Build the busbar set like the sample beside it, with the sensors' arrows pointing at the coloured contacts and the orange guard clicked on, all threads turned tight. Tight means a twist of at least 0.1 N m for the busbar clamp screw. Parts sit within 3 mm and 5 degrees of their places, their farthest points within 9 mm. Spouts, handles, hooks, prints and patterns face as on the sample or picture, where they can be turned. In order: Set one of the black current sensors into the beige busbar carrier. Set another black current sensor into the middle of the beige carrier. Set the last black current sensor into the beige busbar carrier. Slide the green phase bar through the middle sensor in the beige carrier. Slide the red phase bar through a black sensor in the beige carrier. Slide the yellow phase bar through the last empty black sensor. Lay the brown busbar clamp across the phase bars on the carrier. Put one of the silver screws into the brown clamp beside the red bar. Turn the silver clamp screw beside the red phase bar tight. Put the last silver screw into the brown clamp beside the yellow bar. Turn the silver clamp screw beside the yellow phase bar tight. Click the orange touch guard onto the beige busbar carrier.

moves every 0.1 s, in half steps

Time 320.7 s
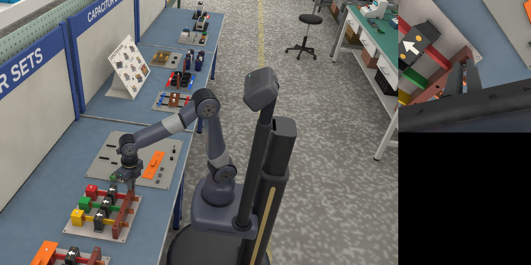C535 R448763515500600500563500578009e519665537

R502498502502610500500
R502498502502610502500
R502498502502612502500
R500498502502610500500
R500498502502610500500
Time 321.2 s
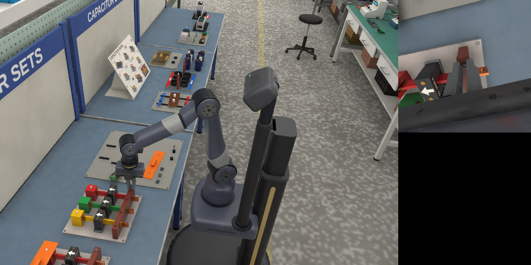C535 R448763515500600500599500485009e519665537

R500498502502610502500
R500498502502610502500
R500498502502604502500
R500498502502564502500
R500498502500522502500
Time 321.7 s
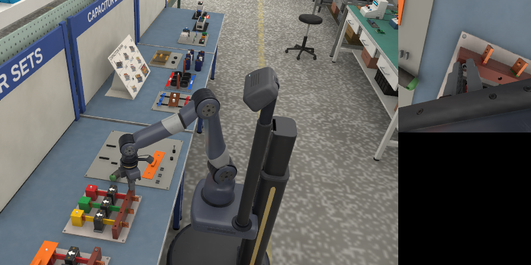C535 R448763515500600500550500413009e519665537

hold
hold
R500498502500500500510
R500498502500494500507
R502498502500456500500
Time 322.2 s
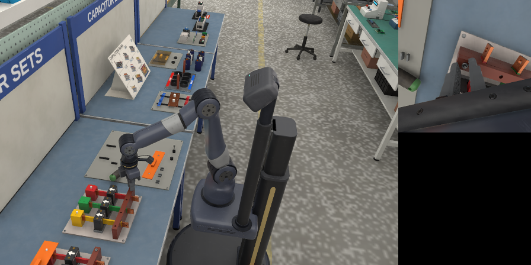C535 R447763515500600500550500413017e519665537

R502500500500416500500
R502500500498396500500
R500500502498392500500
R500498502498394500500
R502498500500394500500
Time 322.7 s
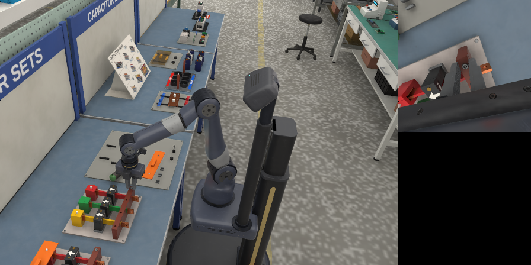C535 R447763515500600500599500486016e519665537

R502500500500394500500
R502500502498394498500
R500498502498394498500
R500498502498392500500
R502500500498392500500
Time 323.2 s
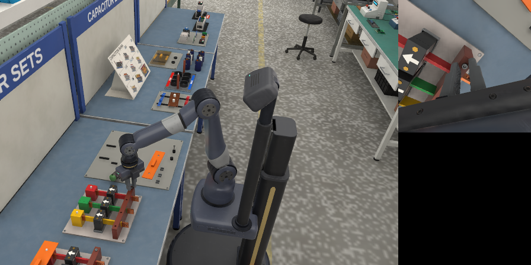C535 R447763515500600500565500576016e519665537

R502500500500394500500
R500498500500394500500
R500498502498394498500
R502500502498394498500
R502500502500392500500
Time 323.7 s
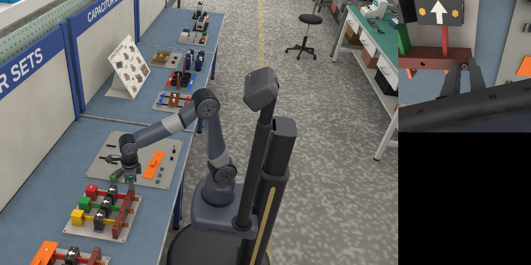C535 R447763515500600500470500595016e519665537

R502498502500392500500
R500498502498394500500
R500500500498394498500
R502500500500394498500
R502498500498394500500
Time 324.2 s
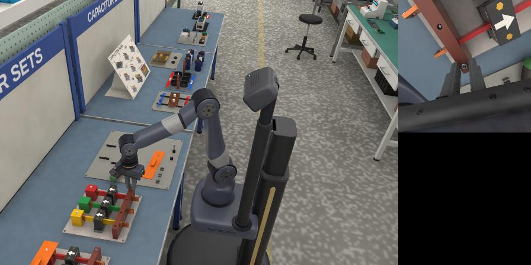C535 R447763515500600500403500525016e519665537

R502498502498402500483
R500500502500440500500
R500500502500484500500
R500500502500502500500
hold
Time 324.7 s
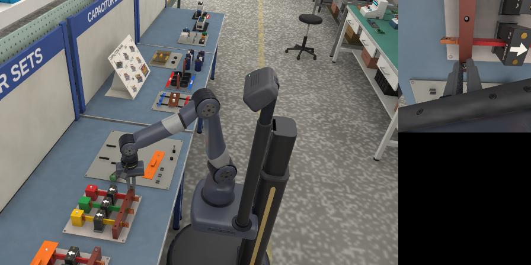C535 R448763515500600500402500481009e519665537

hold
hold
hold
R502500500500536500500
R502500500500572502500
R500500500500586502500
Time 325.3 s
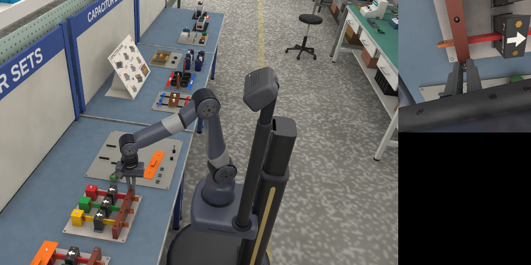C535 R448763515500600500400500507009e519665537

R500500502500586500500
R500500502502586500500
R500500502502584500500
R500500502500586500500
R500500502500584502500
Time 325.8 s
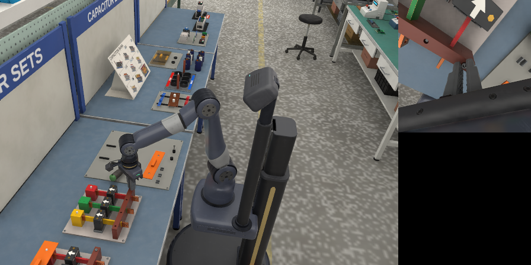C535 R448763515500600500437500578009e519665537

R500500502502574502500
R500500502502566500500
R500500502502562500500
R500500502502562502500
R500500502502560502500
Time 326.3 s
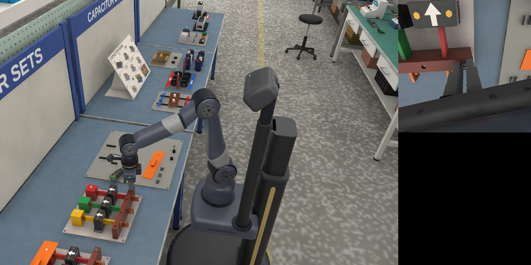C535 R448763515500600500496500600009e519665537

R500500502500560500500
R500500502500562500500
R500500502502560502500
R500500502500476500500
hold
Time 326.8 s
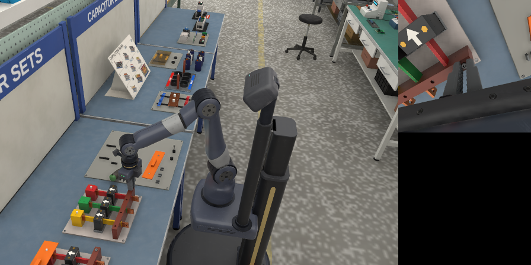C535 R448763515500600500527500596009e519665537

hold
hold
hold
R502500502500516500500
R502500502500534500500
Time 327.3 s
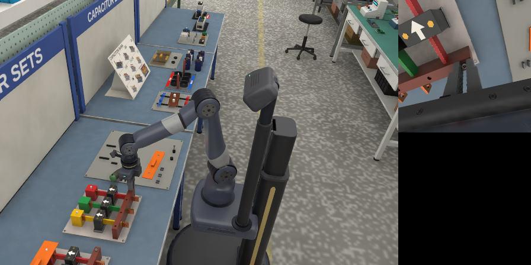C535 R448763515500600499527501596009e519665537

R502500502500542500500
R502500502502540500500
R502500502502526500500
hold
hold
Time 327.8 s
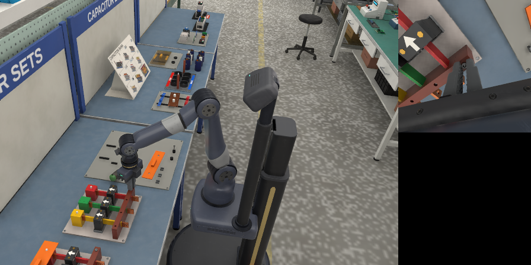C535 R448763515500600500549500587009e519665537

R500500502500500500510
hold
hold
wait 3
R504482504
R505464512500496500500
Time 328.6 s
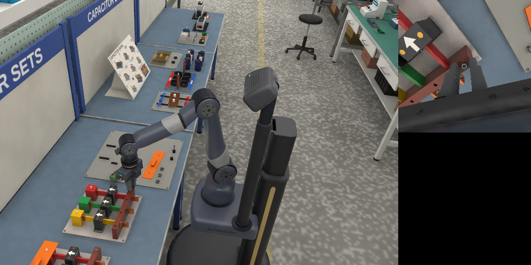C535 R448762515501600500549500587019e520665537

R514458533500488500500
R524464556500480500508
R533476575498474500500
R538488585498470500500
R538498587500468500500
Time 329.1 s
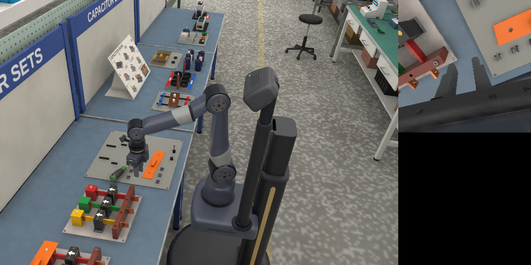C535 R454754531500600499530501595027e531662543

R538504589500468500500
R538510589500468500500
R540514589500468500500
R538514587502468500500
R538516587502468498500
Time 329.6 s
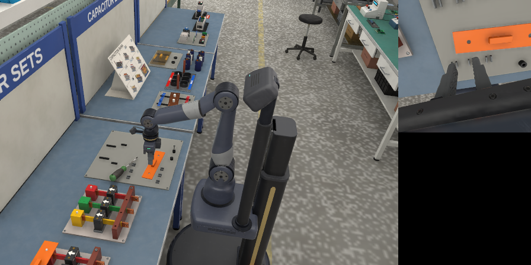C535 R465757555500600499500501600027e540661545

R538516587500468498500
R538518589500468500500
R538518587500468500500
R536518585500468500500
R536520587500468500500
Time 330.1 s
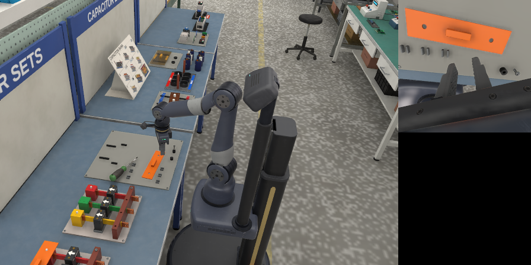C535 R475762579500600499470501596027e540661547

R536520587502468500500
R536518587502468500500
R536516587500470500500
R530516578500474500500
R525516564502476500500
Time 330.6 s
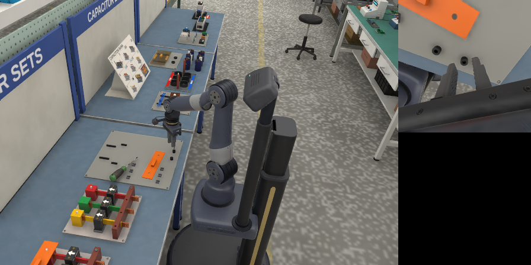C535 R484766602500600499445501583027e536662554

R515518541502484500500
R507520519
R502514506500498500500
hold
hold
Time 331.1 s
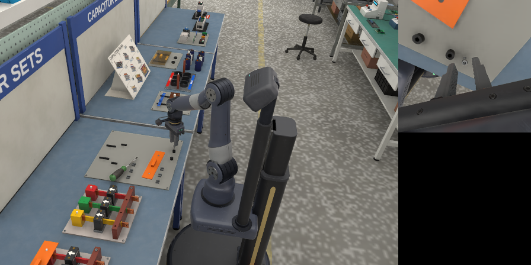C535 R487770608500600500439500579027e533663558

hold
hold
hold
R498500498
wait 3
R504506500500500500491
R506514502
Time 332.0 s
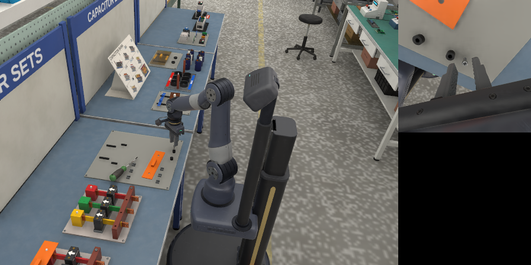C535 R486771608500600500439500579026e533663558

R504516502
R502516502
R502512500
R502510500
hold
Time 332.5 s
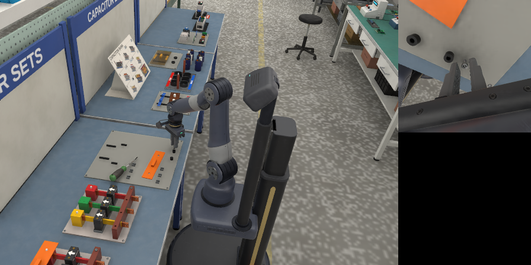C535 R487775608500600500439500579018e532663560

hold
R500498500500500500482
hold
hold
hold
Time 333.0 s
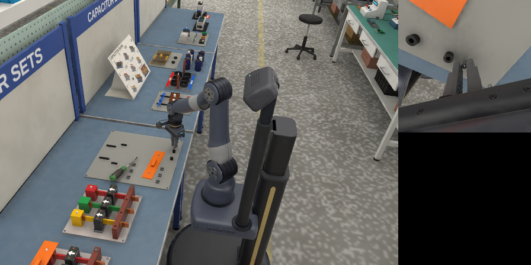C535 R487775608500600500439500579009e532663560

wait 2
R500482498
R499464492500498500500
R490458467500490500500
R480464440500482500500
R474470420500474500500
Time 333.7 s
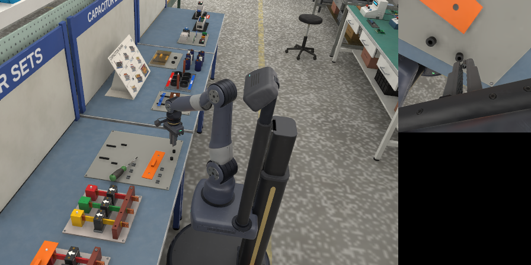C535 R485767601500600500433500574009e536662553

R472476410500470500500
R471480406500470500500
R469482405498470500500
R471484406498470500500
R471484406498470500500
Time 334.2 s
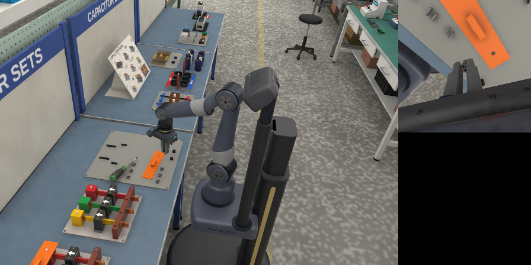C535 R477761575500600501415500553009e544661545

R469486405498470500500
R467486405498470500500
R467486403498470502500
R469488403498470502500
R469488403498470500500
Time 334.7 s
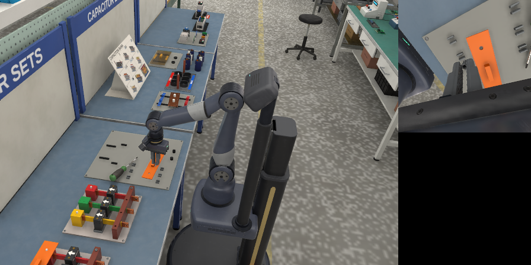C535 R468757548500600501404500526009e544661545

R469488403498470500500
R467490403498468500500
R467490403500470500500
R465490403500470500500
R467490405498470500500
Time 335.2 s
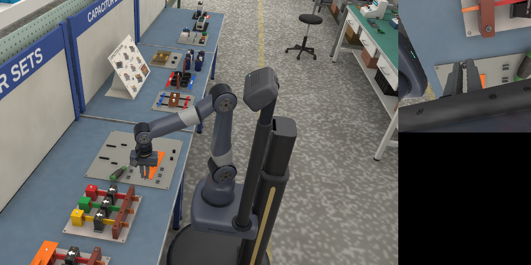C535 R460754522500600501400500498009e534662542

R467492403498468500500
R469492401498468500500
R469494405498470500500
R467494403498470500500
R469496403498470500500
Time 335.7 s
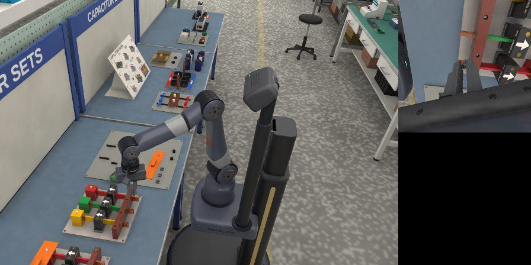C535 R451752495501600501405501469009e521665532

R469496403498470502500
R469500403498470502500
R469502405498470500500
R474508418500474500500
R479514434500480500500
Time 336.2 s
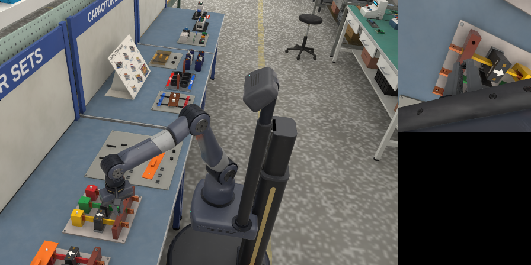C535 R443753469500600501417501444009e508673518

R487520461498486500500
R495524486
R500514498
hold
hold
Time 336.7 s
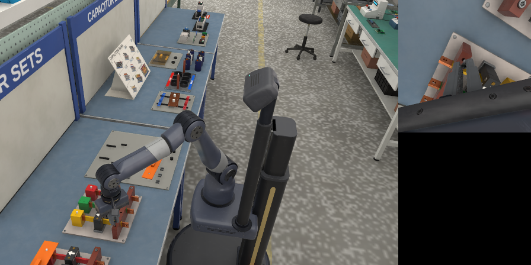C535 R441757463500600500421500439009e505677514

hold
hold
R502498502
R504498504
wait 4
R502502500
R502506500
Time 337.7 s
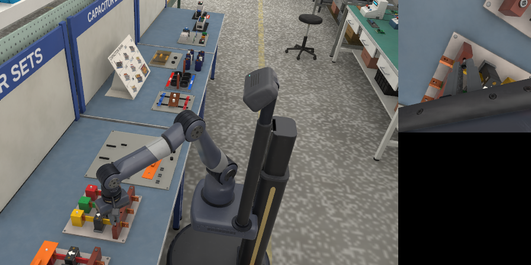C535 R441757463500600500421500439009e505676514

R502508502
R500508502
R500508502
R502510502
R502510502
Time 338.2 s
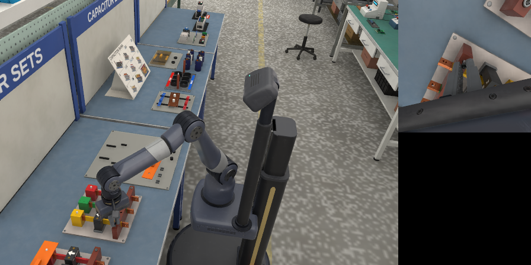C535 R441760463500600500421500439009e505677514

R502508502
R500506500
R500506500
R500508500
R500504500
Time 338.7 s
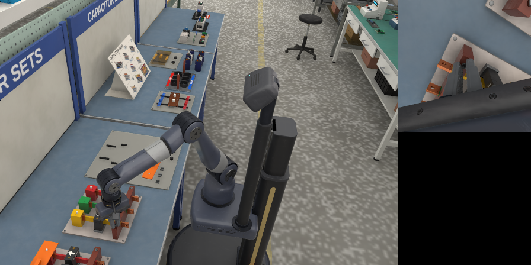C535 R441762464501600500421501439009e504677513

R500504500
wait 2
R500504500500544502500
R500504500500590504500
R500504500500608502500
R500504500500608502500
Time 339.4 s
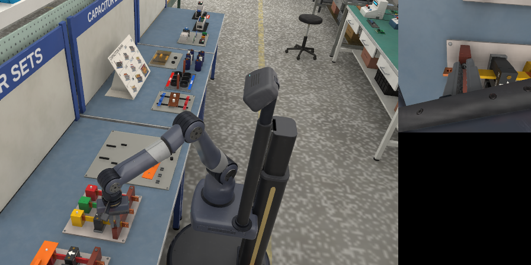C535 R441762464500600500401500488009e504677513

R500504500500608502500
R500504500500610502500
R500504500502610502500
R498504500502608502500
R498504500500610502500
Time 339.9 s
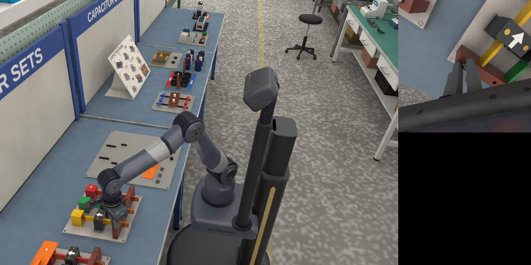C535 R442762463500600501438500578009e504677513

R498504500500608502500
R498504500500610502500
R498504500502610504500
R498504500502610504500
R498504502500608502500
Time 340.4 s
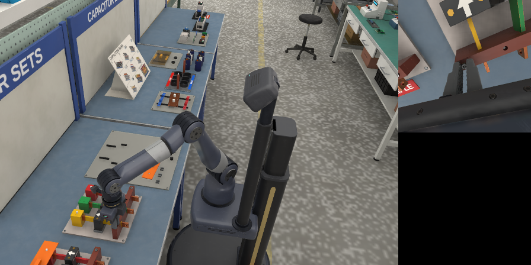C535 R442762463500600501534499594009e504677513

R498504502500610502500
R498504502502610502500
R498504502502608502500
R500504502502610504500
R500504502500610504500
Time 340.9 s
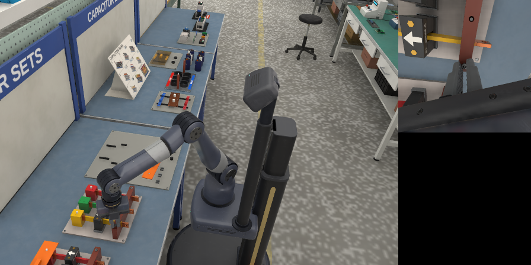C535 R442762463500600500598500520009e504677513

R500504502500608502500
R500502502500610502500
R500502502502602502510
R500502502502564500507
R500502502500524500500
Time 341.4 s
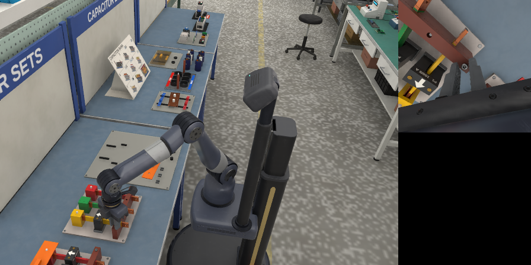C535 R441763463501600500578500437019e504678513

hold
hold
R500500502
R500502502
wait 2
R502500502
R504496502500494500500
R504496502500458500500
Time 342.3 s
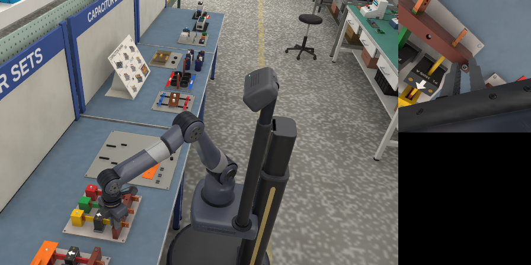C535 R441763463500600500580500440016e504677513

R502496500500418500500
R502498500500400500500
R502498502498396498500
R500498502498396498500
R500500502498396500500
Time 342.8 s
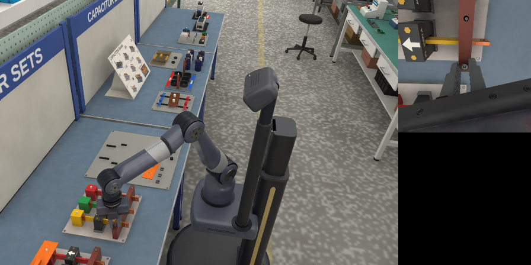C535 R441763463500600500596500529016e504677513

R502500502500396500500
R502498502500398498500
R502498500498398498500
R500498502498398498500
R502498502500396500500
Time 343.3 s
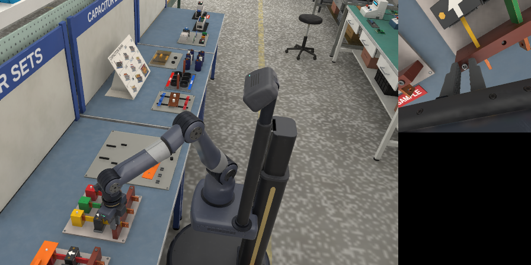C535 R441763463500600500529500596016e504677513

R502500502500398500500
R502498502498396498500
R500498502498396498500
R500498500500398498500
R502500500500396498500
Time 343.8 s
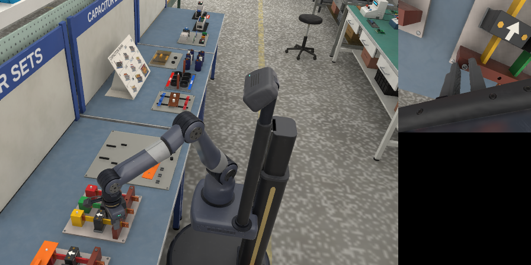C535 R441763463500600501437500577016e504677513

R502500502498396500500
R502498502498398500500
R502496502500396498500
R500498502500396498500
R500500502498396498500
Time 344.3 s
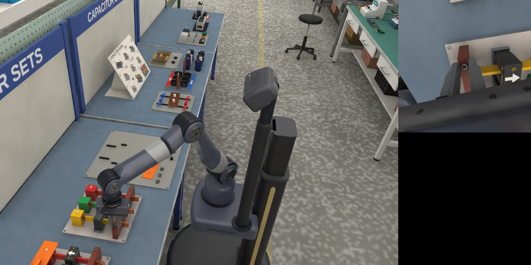C535 R441763463500600500400500491016e504677513

R502498502498396500500
R502498502498396500500
R502498500500396500500
R502500500500398498500
R502498502498398498500
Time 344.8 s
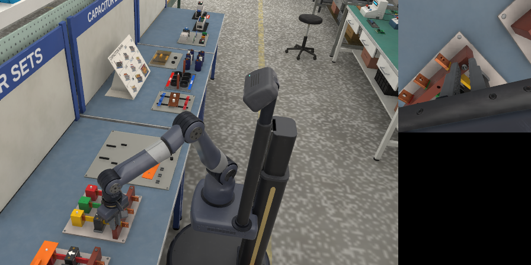C535 R442763463500600500452500412016e504677513

R500498502498396498500
R500498502498398500500
R502500502498398500500
R502498502500404500483
R502498500500444500500
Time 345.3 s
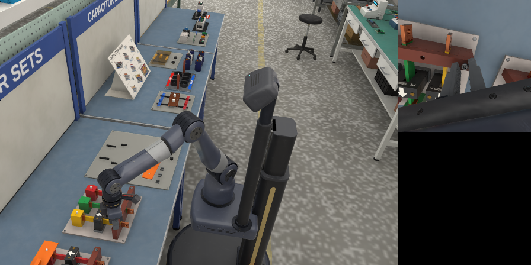C535 R442763463500600500540500408011e504677513

R502498500500492500500
R502498500500548500500
R502498502500590500500
R502498502500608502500
R502498502500610502500
